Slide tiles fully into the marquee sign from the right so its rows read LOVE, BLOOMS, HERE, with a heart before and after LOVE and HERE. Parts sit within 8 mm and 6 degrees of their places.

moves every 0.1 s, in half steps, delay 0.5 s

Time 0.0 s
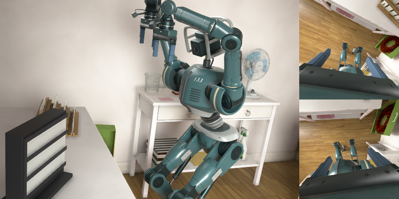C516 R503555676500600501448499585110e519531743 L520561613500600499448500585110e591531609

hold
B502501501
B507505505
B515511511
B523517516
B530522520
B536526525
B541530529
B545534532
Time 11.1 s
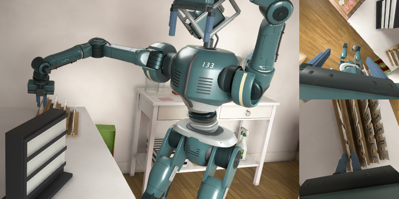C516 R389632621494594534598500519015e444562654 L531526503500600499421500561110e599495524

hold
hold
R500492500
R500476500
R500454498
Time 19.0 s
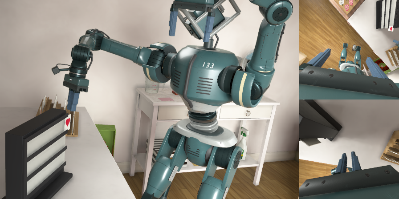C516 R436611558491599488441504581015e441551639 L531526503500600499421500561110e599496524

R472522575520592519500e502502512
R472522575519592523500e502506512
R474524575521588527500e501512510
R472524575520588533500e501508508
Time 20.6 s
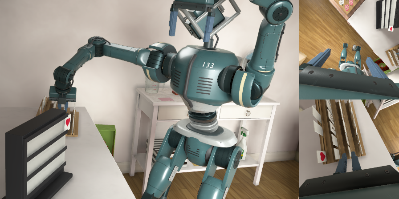C516 R415631612491586549598500519015e443560653 L531526503500600499421500561110e599496524

R500516500
R502534500
R502544500e495518491
R500546498
R500542498
R500534500
R500518500
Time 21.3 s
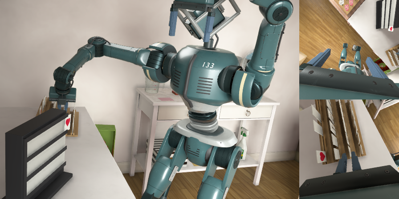C516 R415633612490587549598500519015e443561652 L531526503500600499421500561110e599496524

hold
hold
R500500500
R500500500500500500485
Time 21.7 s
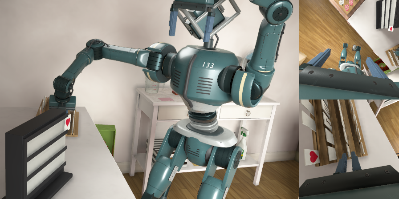C516 R415642612491586549598500519015e442564650 L531526503500600499421500561110e599496524

hold
hold
hold
R500498500
R500486500
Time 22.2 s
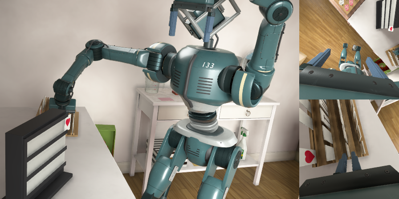C516 R415644612491587549598500519014e442564649 L531526503500600499421500561110e599496524

R502468498500498498500
R508448485499494496500
R516438468495486493500
R528442445486462484500
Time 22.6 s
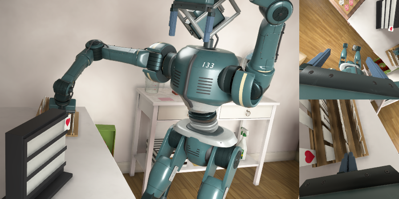C516 R415644612491587549598500519002e442564649 L531526503500600499421500561110e599496524

R536456430477436475500
R536468426471420472500
R534476430469414474500
R531478432470410480500
